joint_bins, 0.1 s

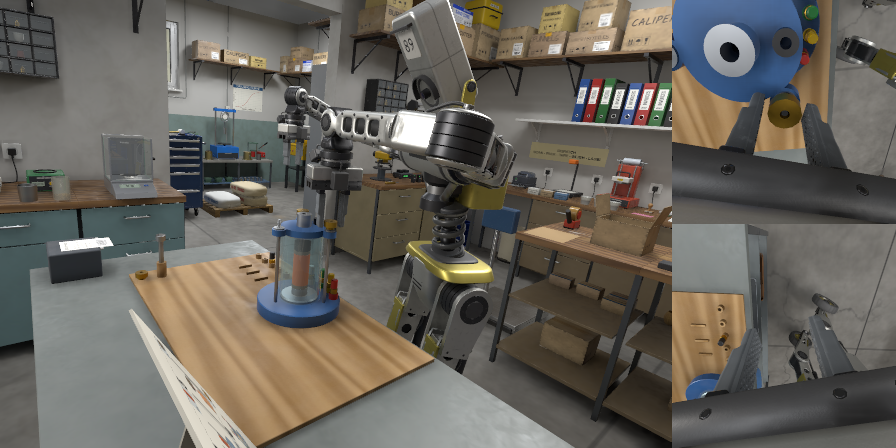R joints 106 70 -86 104 -79 107 -94, 400 -349 1151, 0 0 -100, -76 -65 0, 47. L joints 104 48 -95 118 -79 91 165, 378 169 1085, 0 0 -100, -99 -10 0, 37. Torso joints 483. Base. Camera 573 960 1301, -25 -93 -26, -97 23 9

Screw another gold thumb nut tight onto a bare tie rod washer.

128 128 128 128 128 128 128 108 128 128 128 128 128 128 128 85 128 128 128 128
